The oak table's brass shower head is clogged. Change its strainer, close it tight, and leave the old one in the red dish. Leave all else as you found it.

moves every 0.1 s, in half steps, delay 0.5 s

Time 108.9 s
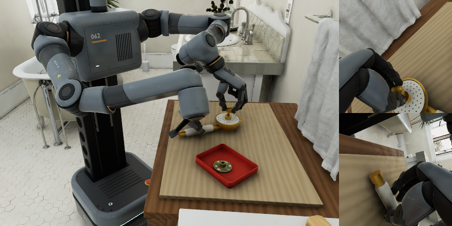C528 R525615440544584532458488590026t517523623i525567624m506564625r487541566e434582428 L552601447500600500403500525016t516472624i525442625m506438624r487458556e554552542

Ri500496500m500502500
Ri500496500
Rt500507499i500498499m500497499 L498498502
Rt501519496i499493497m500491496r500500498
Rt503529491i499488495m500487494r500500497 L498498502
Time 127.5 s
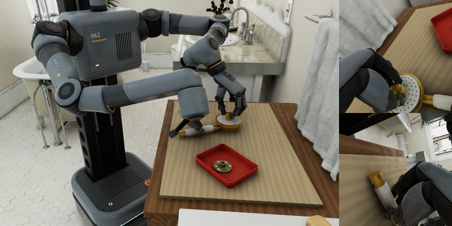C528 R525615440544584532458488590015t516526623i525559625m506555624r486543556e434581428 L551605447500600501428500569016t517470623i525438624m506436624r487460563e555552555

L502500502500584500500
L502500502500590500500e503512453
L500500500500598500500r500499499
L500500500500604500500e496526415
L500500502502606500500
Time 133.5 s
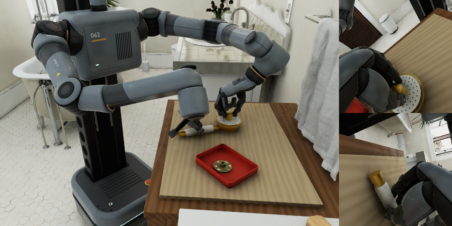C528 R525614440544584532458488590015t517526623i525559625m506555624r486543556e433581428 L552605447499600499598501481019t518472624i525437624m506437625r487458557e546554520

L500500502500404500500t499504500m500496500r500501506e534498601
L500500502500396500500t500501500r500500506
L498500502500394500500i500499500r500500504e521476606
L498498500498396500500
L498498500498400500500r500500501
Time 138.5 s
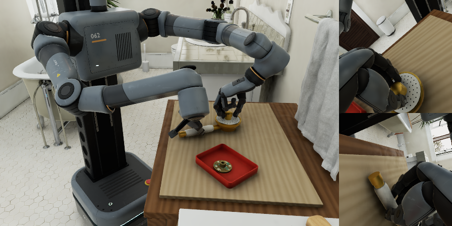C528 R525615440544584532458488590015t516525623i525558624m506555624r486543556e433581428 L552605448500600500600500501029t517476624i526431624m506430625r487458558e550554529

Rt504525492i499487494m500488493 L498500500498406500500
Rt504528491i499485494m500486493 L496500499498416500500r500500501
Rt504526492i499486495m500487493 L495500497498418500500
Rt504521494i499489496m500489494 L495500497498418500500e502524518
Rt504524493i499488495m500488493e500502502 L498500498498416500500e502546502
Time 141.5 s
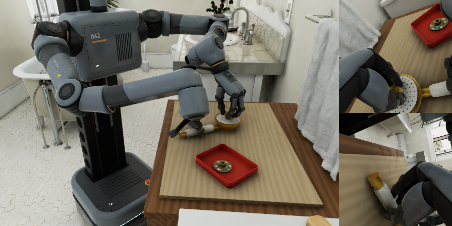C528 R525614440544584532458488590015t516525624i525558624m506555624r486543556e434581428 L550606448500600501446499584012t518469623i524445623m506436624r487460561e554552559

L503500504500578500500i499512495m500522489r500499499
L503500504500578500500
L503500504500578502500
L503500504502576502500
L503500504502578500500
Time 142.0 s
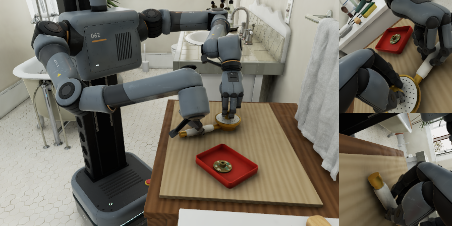C528 R525614440544584532458488590015t516525624i525558624m506555624r486543556e434581428 L549606449500600500515500599010t518468623i524447623m506436625r487459557e554549561

L502500502500576500500e492510430
L502500502500560500500
L500500500502542500500t502467484i499510495m500523488r500499500
L498500500502522500500t501470486i499508496m500521489
L498500500502508500500t502468485m500522488
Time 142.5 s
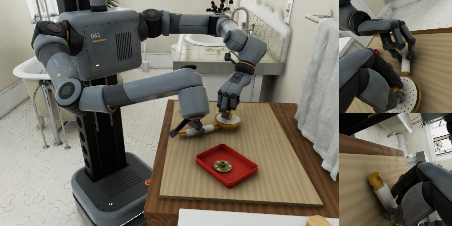C528 R525614440544584532458488590015t516525624i525558624m506555624r486543556e434581428 L550606450500600500576500565010t518468623i524447623m506436625r487458557e554555548

Lt503466484i499508496m500523488
hold
L498500498500502500500
L500500500500512500500
L500500500500522500500
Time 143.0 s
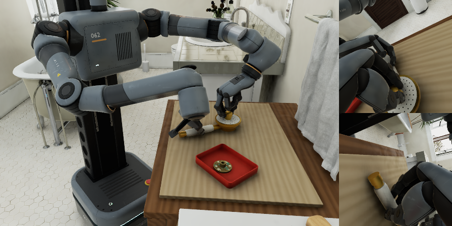C528 R525614440544584532458488590015t516525624i525558624m506555624r486543556e434581428 L550606450500600500595500530009t517468623i524448622m506436625r486457557e553555539

L502500500500536500500
L502500500502546500500t503466484i500507497
L502500500502550500500
L502500500500548500500
L502500500500538500500
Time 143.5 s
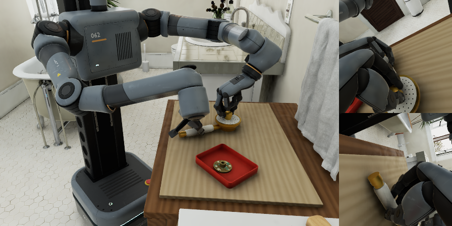C528 R525614440544584532458488590015t516525624i525558624m506555624r486543556e434581428 L551606451500600500598500522009t516468623i524449622m506436625r486457557e552556536

L500500500502528500500
hold
hold
L498500500500502500500t503468485i500506498
Lt501484495i500503499m500512495
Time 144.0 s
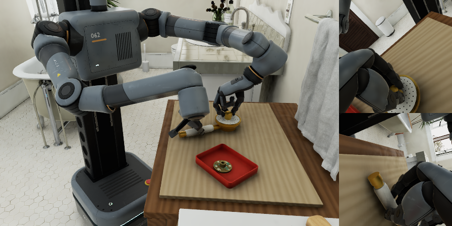C528 R525614440544584532458488590015t516525624i525558624m506555624r486543556e434581428 L551606451499600500598501481009t516468623i524449622m506436625r486457557e548556525

Lt500501500i500500499m500501500
Rt506531489 Li500499500m500499500
Lt500501500i500498500m500498500
Lt500500499i500498500m500498499
Lt500502500i500496500m500497500
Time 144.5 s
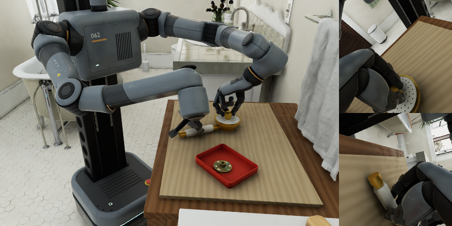C528 R525614440544584532458488590015t516525624i525558624m506555624r486543556e433581428 L552605451499600500597501475010t516469623i524448623m506436625r486457557e547556523

Lt500507500i501484501m500492500r500502504
Lt501510500i502480502m500492500r500503506
Lt501507501i501486502m500496500r500502507
Lt500502500r500501506
Lr500500504
Lt500499500
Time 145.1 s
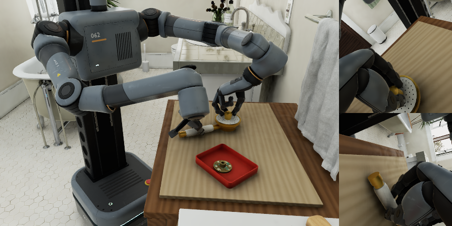C528 R525614440544584532458488590015t517525624i525558624m506555624r486543556e434581428 L551605451499600500597501474018t516473623i524444622m506432625r486457557e547556523

hold
hold
L501500496
L501500494
L500500490
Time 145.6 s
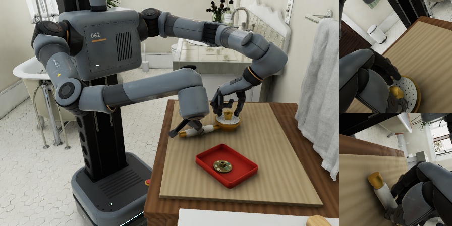C528 R525614440544584532458488590015t517525624i525558624m506555624r486543556e434581428 L551605451499600500597501474037t517480623i526427625m506427625r487460566e547556523

L502500489
L501500494500486498500e505492503
L500500498500464498500
L500498500500438500500
L500500502498414500500
L500500502498400500500e531496608
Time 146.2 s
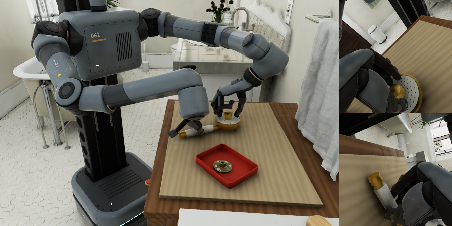C528 R525614440544584532458488590015t517525624i525558624m506555624r486543556e434581428 L552605449499600500597501474037t517480623i526427625m506427625r487460566e546556521

L498498502498394502500
L498498500498394502500
L498500500498394500500e508468594
L498500498498402500500
L498498498498410500500
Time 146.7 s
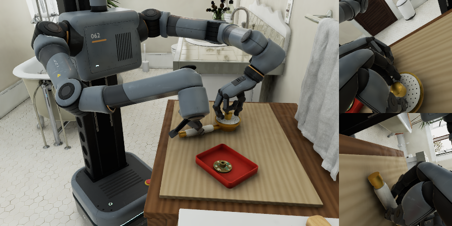C528 R525614440544584532458488590015t517525624i525559624m506555624r486543556e434581428 L552606449501600501593499536037t517480623i526427625m506427625r487460566e553555538

L498498498498416500500
L496500499498418500500e498512523
Re500502502 L497500496498416500500e500544508
L499500496498410500500
L502500498500402500500
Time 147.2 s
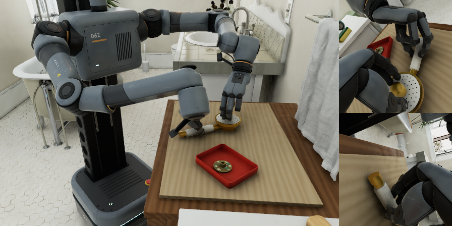C528 R525614440544584532458488590015t517525624i525559624m506555624r486543556e434581428 L551605449500600501526499597036t517480623i526427625m506427625r487460566e554548560

L500500498500396500500
L499498496500394500500i500501500m500501500
L502500498500408498500t500495500i499505500m500505500
L502500498502430498500m500505500
Ri499486495 L500500500502456500500i499506500m500505500
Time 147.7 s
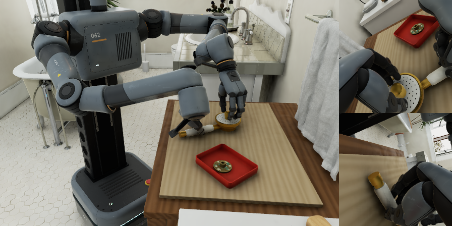C528 R525614440544584532458488590015t517525624i525559624m506555624r486543556e434581428 L551605449499600501447499585036t517480623i526427625m506427625r487460566e554556559

L500500500502482500500t500496500i499506500m500505500
Lt500496500i499506500m500505500
Lt500496500i499506500m500505500
Lt500496500i500501500m500505500
Lt500493498i500506498m500504498
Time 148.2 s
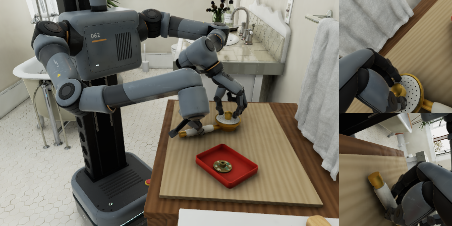C528 R525614440544584532458488590015t517525624i525559624m506556624r486543556e434581428 L551605448500600499404500527027t517475623i525432625m506432625r487460566e553562543

Lt502479493i499513495m500510495r500500498
Lt503473490i499516494m500512494r500500497
Lt503473489m500513494
L500500500500510500500t503470488i499517494m500514493r500500497
L498500500500524500500t503469487i499518493m500515493r500500497
L500500502500544502500m500516493
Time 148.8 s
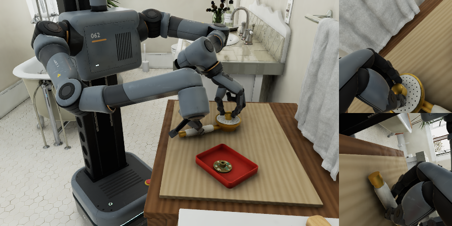C528 R525614440544584532458488590015t517526623i525559625m506556624r486543556e434581428 L551605448500600500403500525018t517472624i525437625m506437625r487460566e553562542

L500500502500562502500t504467485i498519492m500516492r500500497e508478553
L498500502500562500500t504466484i498520492m500517492
L498500500500550500500r500499497
L500500500500532500500
hold
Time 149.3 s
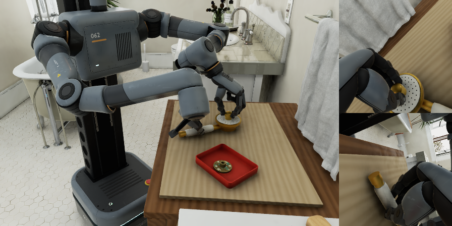C528 R525614440544584532458488590015t517526623i525559625m506556624r486543556e434581428 L551605448500600500407500537016t517470623i525438625m506437624r487460561e553561547

Lr500499499
hold
hold
L500500498500510500500
L500500500500526500500
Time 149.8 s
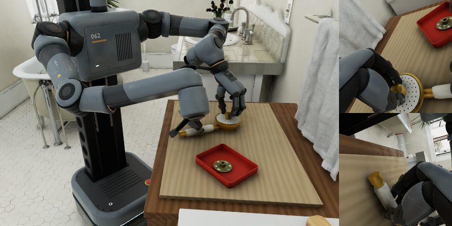C528 R525614440544584532458488590015t517526623i525559625m506556624r486543556e434582428 L551605448500600500431500573015t516470623i525438624m506438624r487459558e554558556

L500500500500544500500
L498500500500562500500
L498500500500562500500
L500500500500550500500
L500500500500530500500e500484508
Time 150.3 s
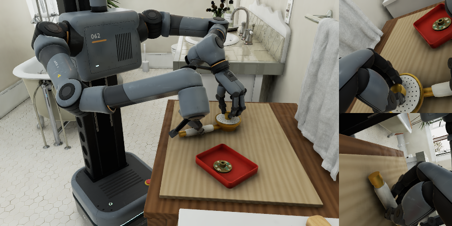C528 R525614440544584532458488590015t517526623i525559625m506556624r486543556e434582428 L551605448500600500438500578015t516470623i525439624m506437624r487458557e554558557

hold
hold
hold
L498500500502516502500
L498500500502534502500t506466485i498519493r500499500
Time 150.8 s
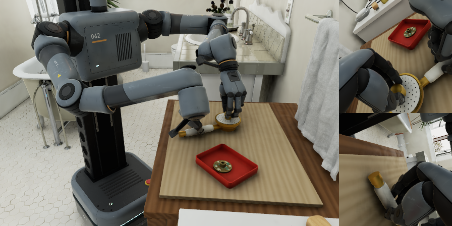C528 R525614440544584532458488590015t517526623i525559625m506556624r486543556e434582428 L551605448500600499479501598015t516470623i525439624m506437624r487458557e554554563

L500500502502552500500
L498502502502564500500
L498502502500558500500
L498502502500544500500
L498502502500524500500
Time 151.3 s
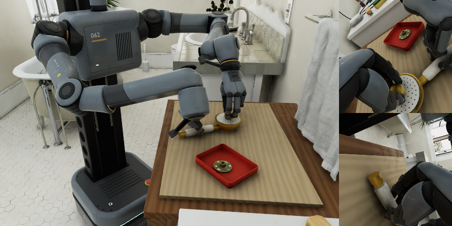C528 R525614440544584532458488590015t517526623i525559625m506556624r486543556e434581429 L551605448500600500492500600015t516470623i525439624m506438624r487458557e554553563

hold
hold
L496502501502512500500
L498502500502522500500t501466484i498521491
L498502500502534500500
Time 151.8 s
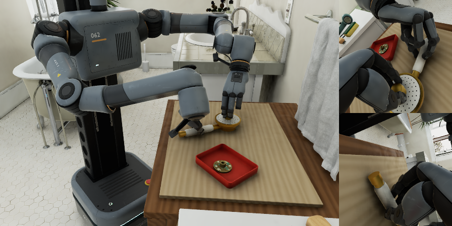C528 R525614440544584532458488590015t517526623i525559625m506556624r486543556e434581428 L551605449500600500534501594015t520470623i525438625m506439624r486457557e554553559

L498502502502542500500
L498502502502538500500
L498502502500528500500
L498502502500516500500t499466485m500515493
hold
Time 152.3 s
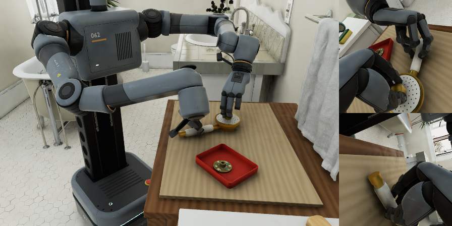C528 R525614440544584532458488590015t517526623i525559625m506556624r486543556e434581428 L551605449500600500548500588015t520470623i525438625m506439624r486457557e554554557

hold
L498502502502512500500
L498502502502522500500
L500500502502534500500i499517493m500517491
L502500502500542500500e497502462
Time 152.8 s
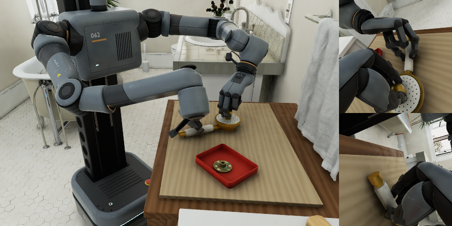C528 R525614440544584532458488590015t517526623i525559625m506556624r486543556e434581428 L551605449499600499565501576015t520470623i525438625m506439624r486457557e554556552

L502500500500536500500
L500500500500526498500
L500500500502516498500
L500500500502506500500
hold
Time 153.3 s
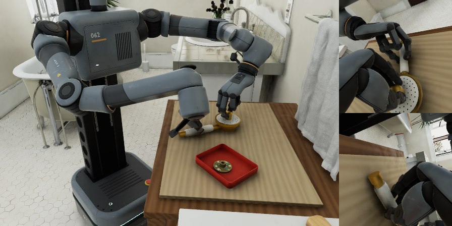C528 R525614440544584532458488590015t517526623i525559625m506556624r486543556e434581429 L551605449499600500580501559013t518469623i525441624m506436625r486457557e554557547

hold
L500500500500510500500t500467485i499514494m500520490
L500500500500522500500
L502500502500534500500
L502500502500542500500
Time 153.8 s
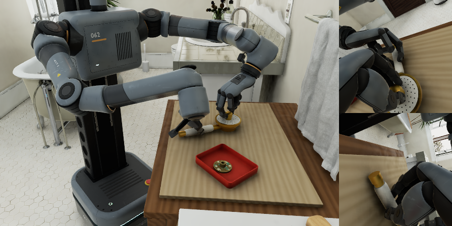C528 R525614440544584532458488590015t517526623i525559625m506556624r486543556e434581429 L551605449500600500587500549013t517469623i525442624m506436625r486457557e553557543

L500500500502536500500
L500500500502528500500
hold
hold
hold
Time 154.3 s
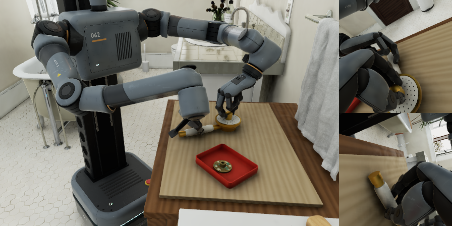C528 R525614440544584532458488590015t517526623i525559625m506556624r486543556e434581429 L551605449499600499596501529013t517469623i525442624m506436625r486457557e552558537

L500500502500514500500t504457475i498520491m500526485
L500500502500526500500t505454472i498521490m500527484
L502500502502538498500i498521490m500528484
Rt504529489i499485493m500485491 L502500502502546498500
L502498498500540500500t507461474i499517491m500527485e484488462
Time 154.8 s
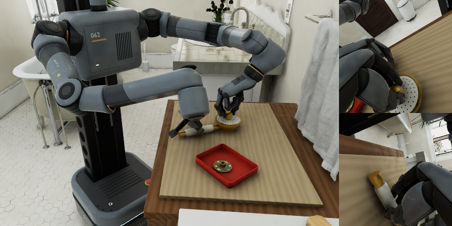C528 R525614440544584532458488590015t517526623i525559625m506556624r486543556e434581429 L551605449499600500598501517013t517469623i525442623m506436625r486457557e551558533

L502500498500530500500t509470480i498520490m500518491
Lt509469479
Lt502509507i500495503m500492504r500503510
Lt502507507i500497503
Rt501529490i499483494 Lt502505505i500500502
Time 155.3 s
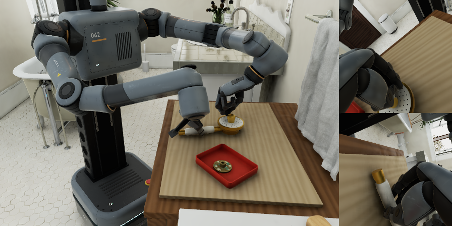C528 R525614440545584531458488590015t519526623i525561625m506554624r486543556e434581428 L552605450499600500599501485000t515452616i524449621m506447620r486457557e548557524

L500500500500502500500t502498500i500502499m500502500
Lt505474487i499513494m500515494r500499498
Lt507462477i498520490m500521490r500500497
R500500500500500500500 Lt505471484i499516492m500513493r500500497
Lt504481490i499512495m500507496r500500497
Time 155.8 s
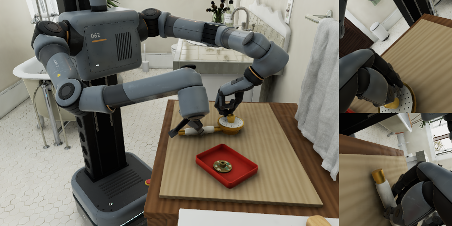C528 R525614440545584531458488590015t519526623i525561625m506554624r486543556e434582428 L552605449500600500598500479000t516458624i524446625m506440624r487460566e547557523

Lt503489495i499507497m500503499r500500497
Rt500529490i499483493m500487492 Lt502497498i500503499m500500501r500500497
Lt501504500i500499500m500497502r500500497
Rt500518495i499490496m500492496 L500494500t500503500m500497501
R500498500t500503499i500498499m500499499 L500478500t500502500r500499499
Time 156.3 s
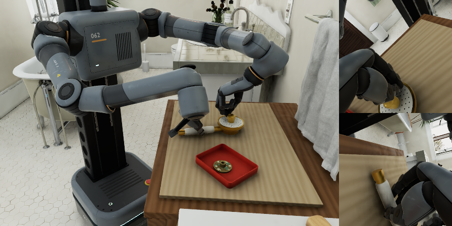C528 R525614439545584531459488590015t519526623i525560625m506555624r486543556e433582428 L552605450500600500597500478000t515453621i524447624m506447622r487460563e547557522

Rt500499500i500501500m500501500 L500460500t501497499i500502499m500501499r500499500
R500496502t500499500i500501500m500502500 L501446504500498500500t503480492i499511496m500509496r500499501
Rt500498500i500502500m500503500 L503442514500492500500t503480491i499510496m500509495
Rt500498500i500502500m500503500 L509444533500482500500t502500499i500496500m500495500r500500503
Rt500494500i501509500m500511501r500499503 L514452548500472500500t501527503i502477501m500477502r500501505
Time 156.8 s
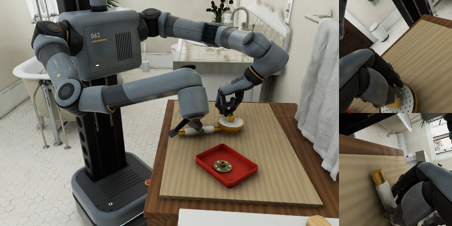C528 R525614439545584531459488590016t518525623i525561625m506555624r486543556e433582428 L552603450500600500597500478000t515457622i524445624m506443624r487459559e547556523

Rt499490500i501513500m500517501r500499505e500500500 L517458558500468500500t501539503i503472501m500474502r500501505e526480582
Rt499488500i501515499m500519500r500499505 L518458562500464502500t500533502i502476500m500477501r500501504e521476588
Rt499493500m500513500r500499506 L517460564500464502500
R495496497t499499500r500499505 L516460562500464500500
R488482492t500502500i500501500r500499504 L519460564500464500500r500500501
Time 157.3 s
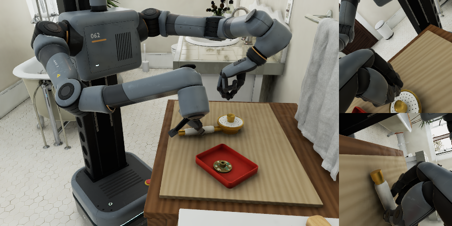C528 R525614440545584531459488590025t518521623i525566625m506560624r486542557e434581428 L553589456500600500600500490004t516459621i525439625m506438624r487459562e551551532

R482468489 L518460562500466502500
R477458484 L515464556500468502500
R473452485t500496500i500504500m500505500 L513470546500472500500
R465444487t500495500i500505500 L509478535500480500500
R457438490m500504500e459474469 L506486521500488500500
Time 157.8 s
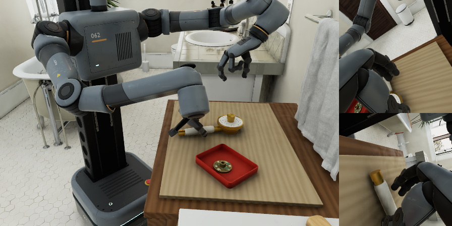C528 R524612439545584531458488590051t517512623i527580624m506580624r487541566e433581428 L559578473500600500597500524060t516491623i527415625m506415625r487460566e554545556

R447428492e450468465
R442424493e451474471 L500498502
R444430495e454470474
R455440497e459466478
R467454498e470470483 L500500500
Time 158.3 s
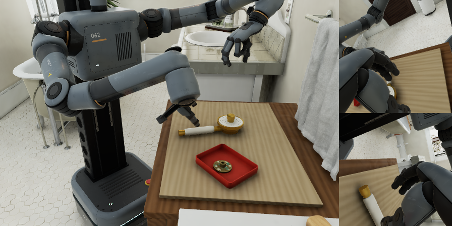C528 R515598435545584531459489590059t517509623i527584624m506584624r487540566e425578422 L562571484500600499589500545060t516492623i527415625m506415625r487460567e552540571

R479472498e484482491
R491486498e496498499
Re500500500
hold
hold
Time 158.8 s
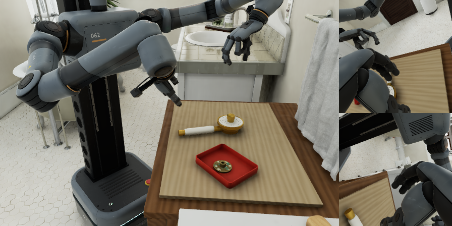C528 R502581434545584531459489590060t517508623i527585624m506585624r487540566e413570415 L562570484500600499589500545060t516492623i527415625m506415625r487460567e552540571

hold
hold
hold
hold
hold
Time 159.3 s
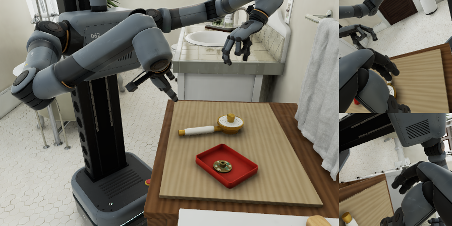C528 R501579434545584531459489590060t517508623i527585624m506585624r487540566e413569415 L562570484500600500589500545060t516492623i527415625m506415625r487460567e552540571

hold
hold
hold
hold
hold
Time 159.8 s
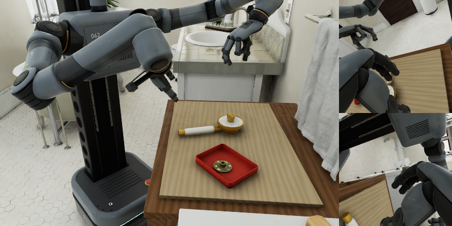C528 R501579434545584531459488590060t517508623i527585624m506585624r487540566e413569415 L562570484500600500589500545060t516492623i527415625m506415625r487460567e552540571

hold
hold
hold
hold
hold
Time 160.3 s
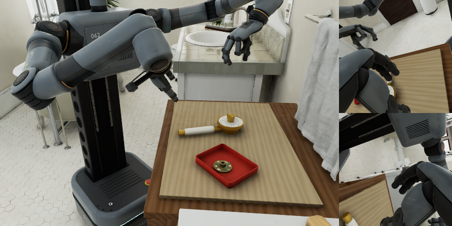C528 R501579434545584531459488590060t517508623i527585624m506585624r487540566e413569415 L562570484500600500589500545060t516492623i527415625m506415625r487460567e552540571

done
